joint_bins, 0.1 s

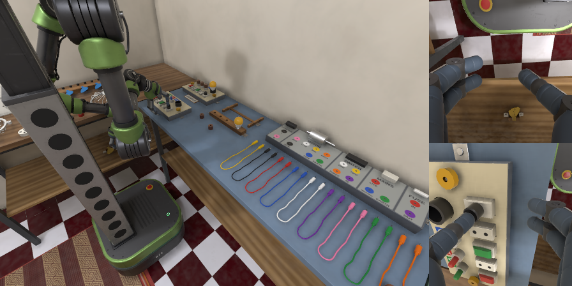R joints -67 -9 122 -49 -81 -124, 342 76 865, 29 3 -96, -95 -8 -29, 59, tips 0 -38 145, 12 38 147, -12 38 147. L joints -7 -39 104 0 -104 0, 104 219 619, 0 0 -100, -99 12 0, 40, tips 0 29 145, 12 -28 147, -12 -28 146. Torso joints 596. Base. Camera -31 -824 1413, 48 59 -65, 77 -64 0

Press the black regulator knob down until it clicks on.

128 128 126 128 130 130 122 128 128 128 128 128 128 128 128 128 128 128 128 128 128 128 81 128 128 128 128 128 128 128 128 128 128 128 128 128
